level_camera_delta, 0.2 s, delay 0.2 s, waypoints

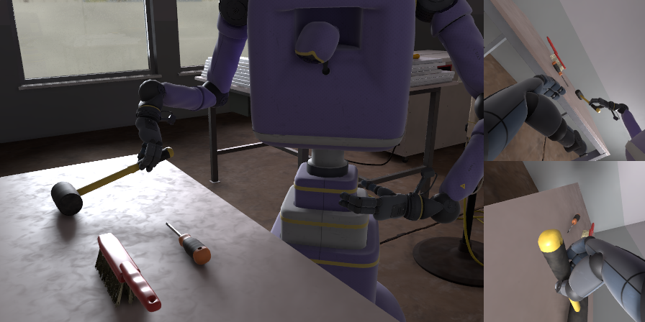R -261 364 1128, -39 90 -18, 43 1 -90, 21, tips 12 22 104, 26 58 106, 7 58 106. L 262 404 1005, -77 -14 63, 64 -9 76, 83, tips 17 11 104, 26 -92 107, 7 -92 107. Camera 1142, -1 31 95, 100 2 0

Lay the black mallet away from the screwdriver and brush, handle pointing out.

R511554507500500500485t504526492i500482492m500491497 L500500500500500500500
